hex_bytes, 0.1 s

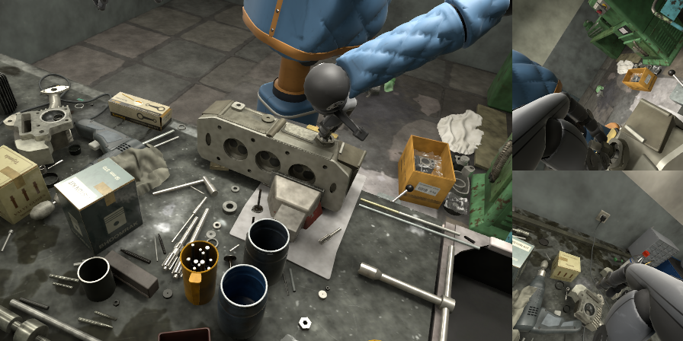R -236 280 800, 0 100 0, -87 0 -49, 96, tips 17 -13 122, 29 106 123, 6 107 125, -18 107 121. L 197 461 651, -11 95 29, -63 17 -76, 1, tips 15 -34 123, 25 -60 124, 6 -45 64, -14 -43 56. Camera 647, 6 68 73, 100 -9 0

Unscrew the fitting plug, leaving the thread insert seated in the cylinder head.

8008008008008008000008008008008008008008008008008008008007F88097FF76378E5D2FFF800800800800800800800800800800800800
